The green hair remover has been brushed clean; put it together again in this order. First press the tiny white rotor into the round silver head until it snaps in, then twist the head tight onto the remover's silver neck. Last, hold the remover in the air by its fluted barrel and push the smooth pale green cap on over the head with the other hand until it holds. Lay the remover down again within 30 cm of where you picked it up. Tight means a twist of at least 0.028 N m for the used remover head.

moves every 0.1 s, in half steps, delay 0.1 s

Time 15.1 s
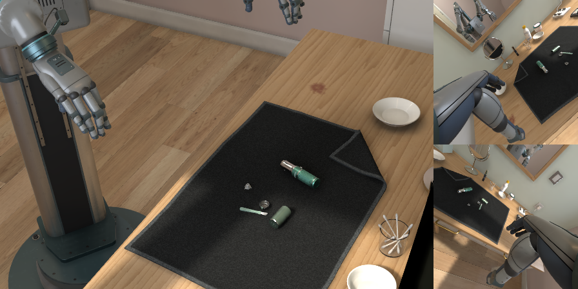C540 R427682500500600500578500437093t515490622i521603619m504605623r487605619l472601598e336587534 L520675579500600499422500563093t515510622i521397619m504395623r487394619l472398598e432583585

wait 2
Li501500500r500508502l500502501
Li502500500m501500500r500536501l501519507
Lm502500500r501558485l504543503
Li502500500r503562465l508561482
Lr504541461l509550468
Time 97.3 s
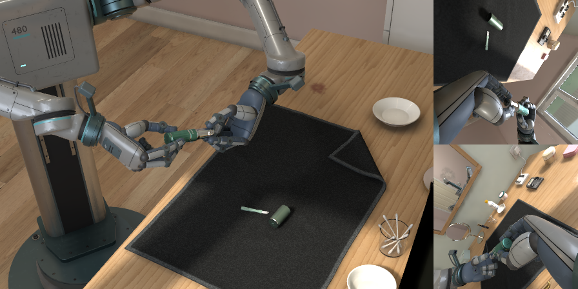C540 R469691492586516548537546419015t515533622i524564623m506563623r492529564l483530557e339648511 L485694502418472450509408537015t515468622i524439623m506438622r492471569l482469562e500663616

R499500503505502502500t503516494i498492498m500491496 L500500500494498496500
R501500502506502504500t503515495i498493498 L500500500494498496500
R500500500506502504500t502513495i498494498m500492497 L500500500492498496500
R500500500508502505500t502512496m500493497 L500500500489496493500t498496498r500499500l501500502
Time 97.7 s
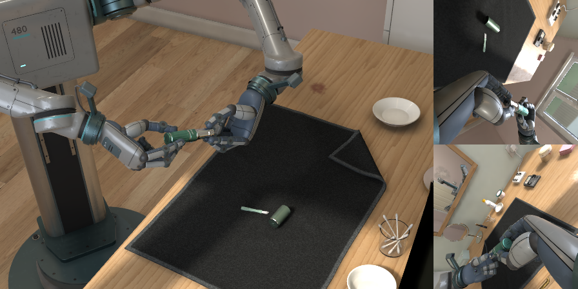C540 R469691492586516548534550421016t515533622i523564623m506563622r492529564l483530557e340645512 L485694502418472450505410543014t516468622i524439623m506438622r492471569l482469562e501664619

R500498500511504507500 L498500501486494490500
R500500500497500499500t502514495 L500498500503502503500
hold
hold
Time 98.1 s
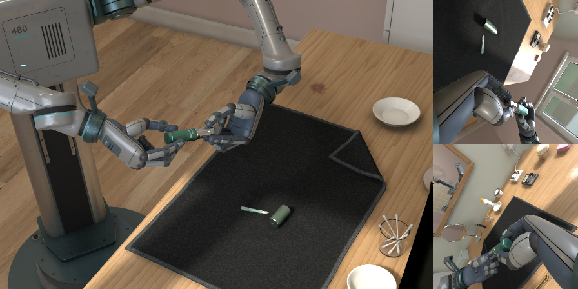C540 R469691492587517547533551421016t515532622i523564622m507563622r492529564l483530557e340645513 L485693502418471450505410543014t514468621i524439623m506438622r492470570l482469563e501664619

L500502500
hold
Rt503518493i499491498m499490496 Lt500498500i500501500m500501500l501500500
Rt503521492i499490498m499489496 Lt500499500m500501500r500500499l501500500
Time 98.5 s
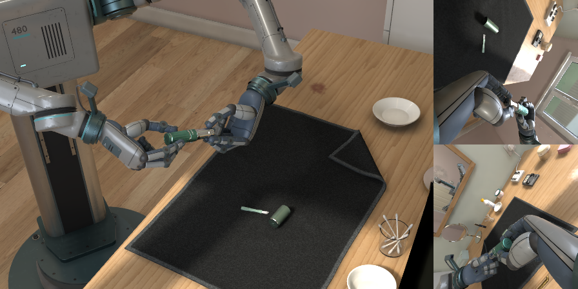C540 R469691492586517547534551421016t515532622i523564622m507563622r492529564l483530557e340645513 L485694502418471450505410543014t514468621i524439623m506438622r492470570l482469563e501664619

Lt500502500i500498500m500498500r500500501l500500501
Rt503519493 Lt500503500i500496501m500496500r500500501l500500501
Rt503517494i498491498m500490496 Lr499500500l500500501
Rt502515495i499492498m500491497 Lt500501500i500496500m500499500r499500500
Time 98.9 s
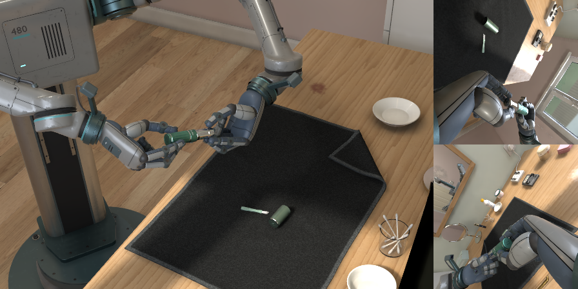C540 R469691492587516547534551421015t515533622i524564623m506563623r492529564l483530557e340645513 L485694502418471450505410543021t514471622i524436623m506434622r492470571l482470563e501664619

Rt502514495i499493498m500492497 Lt500501500i500497500m500499500r500499503l500499502
Rt501512496i499494498m500493497 Li500498500r500500504
Rt501511496 Lt501501500r500500505l501499502
Rt501512496 L503500501r500499504l500499505
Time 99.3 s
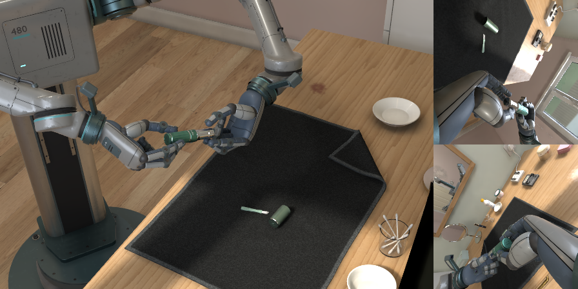C540 R469691492587517547534551421016t515532622i524564622m506563622r492529564l483530557e340645513 L485694502418471450505410543023t514471622i524433623m506434622r492470575l482469565e501664619

Rt501514495 L503500503t501495500i500505499m500504500r500499503l500499506
Rt502518494i499492498m499491497 Lt500495500
Rt502519493i499491498 Ll500499502
Rm499490496 L500500500t500498499m500500499
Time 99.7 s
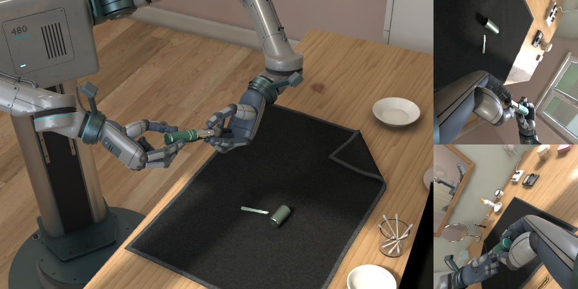C540 R469691492587517547534551421015t516533622i524564622m506563623r492529564l483530557e340645513 L486694502418471450505410543016t515468622i524437623m506437623r492469578l482468570e501664619

Lt501494498i499503500m500502499r500501496l501500497
Rt501516494i498492498m500491496 Lt501493498l502501496
Rt501515495m500492497 Li499504499r500501496
Lm500503499r500501496l502501496
